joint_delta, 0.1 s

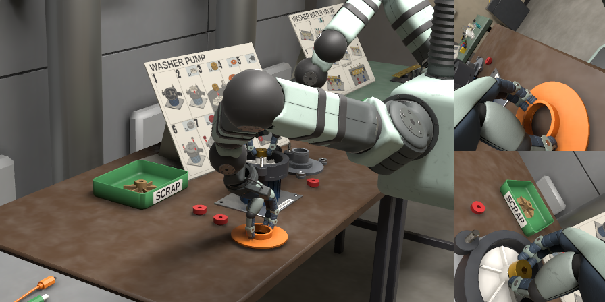R joints 142 6 57 124 45 6 8, 428 10 121, -1 0 -100, 96 29 -1, 20, tips 13 23 104, 21 55 105, 6 57 105, -9 34 50. L joints 137 61 27 131 29 -23 -117, 327 187 23, -1 0 -100, 8 100 -1, 45, tips 13 -9 105, 21 -67 105, 5 -68 105, -9 -36 47. Torso joints 658. Base. Camera -330 1405 643, 49 -81 -32, -85 -53 3

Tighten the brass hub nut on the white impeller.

R511368538434659390822485t501513496i499493498m499492497r500500499 L499500500501499501501485t501484498i498508499m500507499r500500500 B500500500
